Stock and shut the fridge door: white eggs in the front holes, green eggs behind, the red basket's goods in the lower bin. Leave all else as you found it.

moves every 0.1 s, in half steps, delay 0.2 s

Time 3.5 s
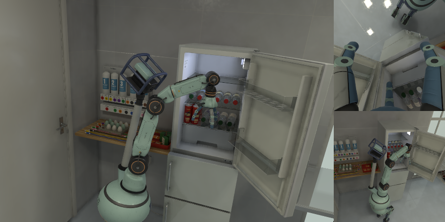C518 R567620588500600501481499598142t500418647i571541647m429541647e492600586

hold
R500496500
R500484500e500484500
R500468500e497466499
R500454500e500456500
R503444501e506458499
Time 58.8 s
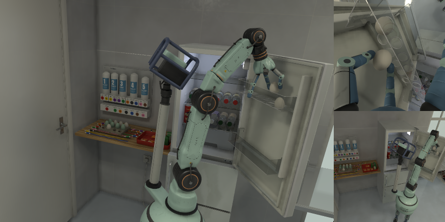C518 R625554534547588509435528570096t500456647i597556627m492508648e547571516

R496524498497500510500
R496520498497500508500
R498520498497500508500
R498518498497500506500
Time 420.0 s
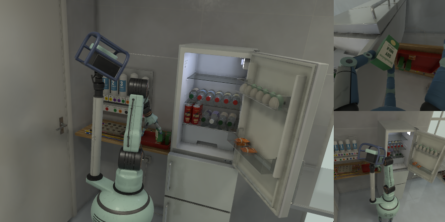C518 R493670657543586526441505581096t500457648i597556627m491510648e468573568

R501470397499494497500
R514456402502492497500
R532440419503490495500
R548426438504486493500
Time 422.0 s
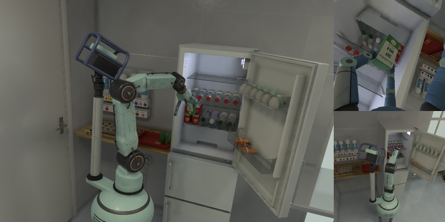C518 R542607631539570561412508547096t500457648i597556627m491510648e453571536

hold
R500500500 B501498494
B502495484
B503490472
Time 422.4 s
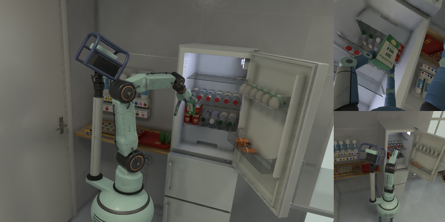C518 R542607631539569561412509547096t500457648i597556627m491510648e453571536

B503486462
B504483452
B505481443
B505478435
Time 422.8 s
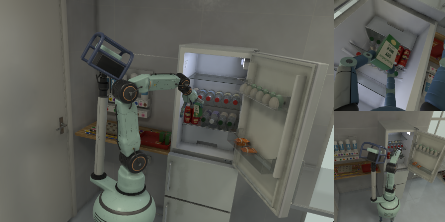C518 R554607622544569557417509555096t500457648i597556627m491510648e456571535

B505475429
B506474425
B506473422
B506472420
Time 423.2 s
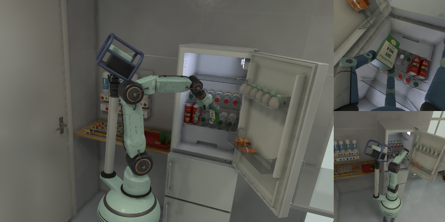C518 R577607599555569547429509570096t500457648i597556627m491510648e463571534

B506473422
B506474425
B506475427
B505477434
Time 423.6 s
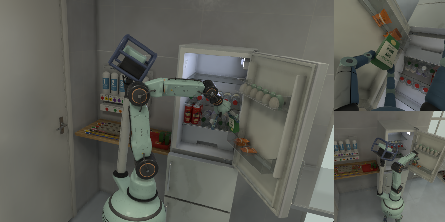C518 R600607562565569531450508586096t500457648i597556627m491510648e474571529

B505480441
B504483449
B504486458
B503489469
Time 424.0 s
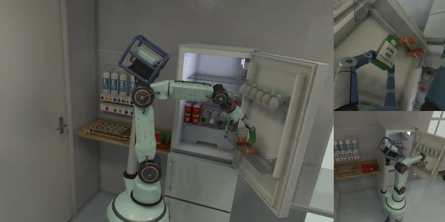C518 R610608533570569519467508594096t500457648i597556627m491510648e479571524

B502493480
hold
hold
hold
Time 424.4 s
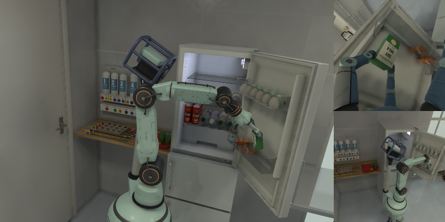C518 R612608522571569514473508596096t500457648i597556627m491510648e481571522

hold
hold
R526500504499500504500
R552502511498500509500
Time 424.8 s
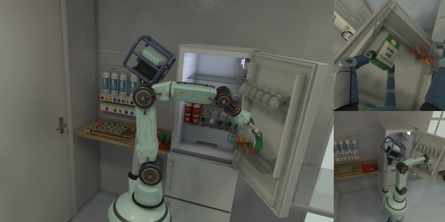C518 R612607523571569514473509596096t500457648i597556627m491510648e481571522

R572506515499500511500
R572508515498500509500
R563514513496500509500
R551526512497500511500
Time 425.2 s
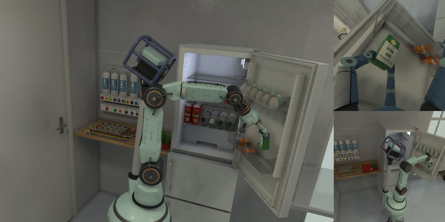C518 R625609526565575513472508596096t500457648i597556627m491510648e497570520

R535546508497500513500
R519560503497500513500
R509562502499500511500
R506558500499500511500
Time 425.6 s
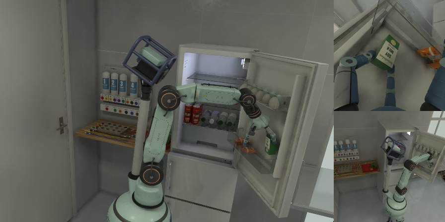C518 R632616528559580511471508596096t500457648i597556627m491510648e508571520

R506546500498500509500
R504536501498500507500
R502524501500500506500
R502520501499500504500
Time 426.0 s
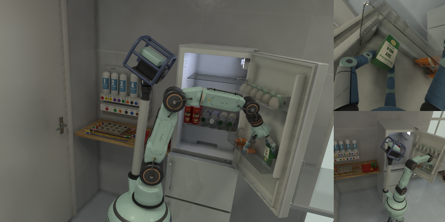C518 R634628528553584510471507595096t500457648i597556627m491510648e514572520

R502518500499500504500
R502516500
hold
hold
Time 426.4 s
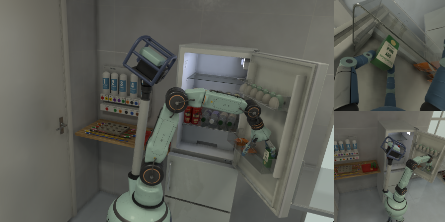C518 R634632528550586510471506595096t500457648i597556627m491510648e516572520

R500506500
Rt500486500m496502500
hold
Rt500486500
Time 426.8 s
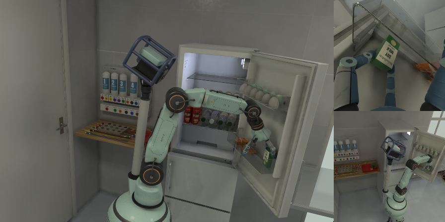C518 R634632528550586509471507595097t500457648i597556627m491510648e517573520

R500502500t500486498m495503500
Rm498500500
Rt500495499m498498499
Rt500501500m499497499
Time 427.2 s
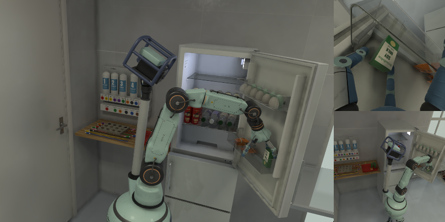C518 R634633528549586510471506595113t500438647i597556627m486513648e517573520

Rm499498499
Rt500502500m499499499
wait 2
R498484500m499499500
R494466501501502496500
R492446502501502489500
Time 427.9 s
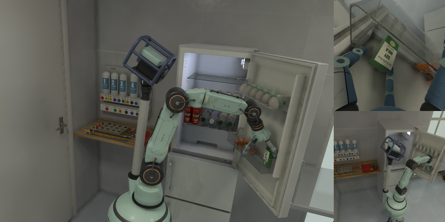C518 R634633528549586510471506595113t500438647i597556627m484510647e517573520

R485434500502500485500
R459444492504498484500
R432460486504500483500
R415472483502500483500
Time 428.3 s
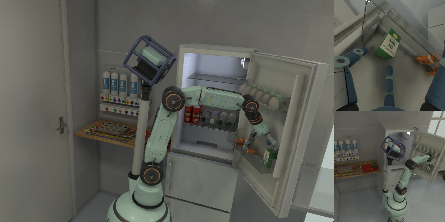C518 R633623528555583510472507596113t500438647i597556627m483509647e511571520

R413482483502500485500
R428490485503500489500
R448494489502500493500
R471498493
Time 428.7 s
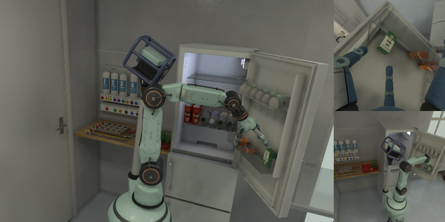C518 R616616525565575512473508596113t500438647i597556627m483509647e489570521

R491500498500500500500
hold
hold
Rt500499500m509495500
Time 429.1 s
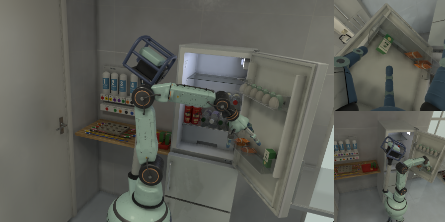C518 R609615523568572513473508596113t500438647i597556627m483509647e480571522

Rm510495500
hold
Rt500499500
hold
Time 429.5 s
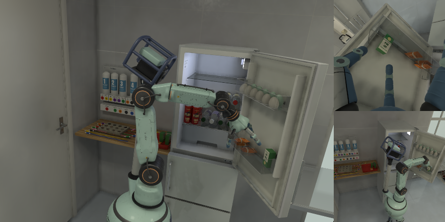C518 R609615523568572513473508596109t500437647i597556627m489506647e480571522

hold
hold
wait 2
R491522515499500502500
R483546529499498504500
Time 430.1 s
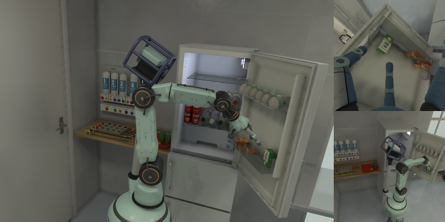C518 R609615523568572513473508596106t500437647i597556627m493504647e480571522

R476562543500498506500
R474574550498498509500
R472580553498498509500
R470582553498498509500
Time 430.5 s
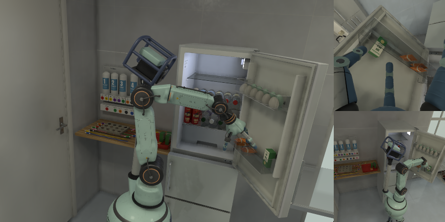C518 R606623529566574513472508596106t500436647i597556627m493504647e478571520

R468580554498498509500
R468580554498500509500
R471582555498498509500
R471582555500498508500
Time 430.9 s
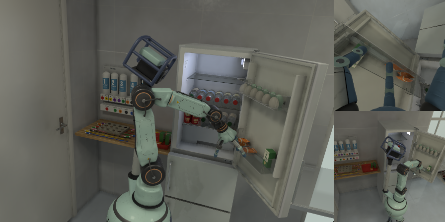C518 R599641540561578512471508595106t500436647i597556627m493504647e479571516

R471582555500498508500
R471582555498498509500
R471582555498498509500
R471582555500500508500
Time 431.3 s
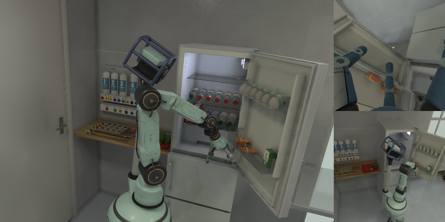C518 R592661553555582512469508595106t500436647i597556627m493504647e488570514

R470578553500500508500
R473572548500498508500
R479558538500498506500
R485544529500500506500
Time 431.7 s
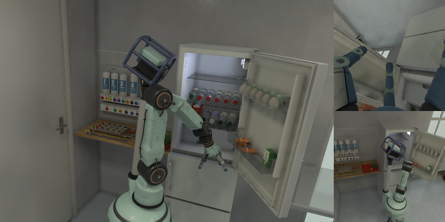C518 R586676563551585511468507595106t500436647i597556627m493504647e497570518

R489524515501500504500
hold
hold
hold
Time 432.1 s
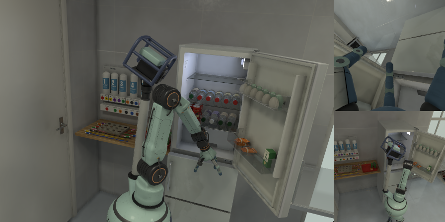C518 R582686570547588510467506594106t500436647i597556627m493504647e505570523

B500500501
B500502506
B501505516
B502508529
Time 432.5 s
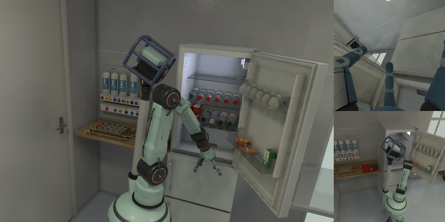C518 R582686570547588511467506594106t500436647i597556627m493504647e505570523

B503511541
B503514551
B504517560
B504518567
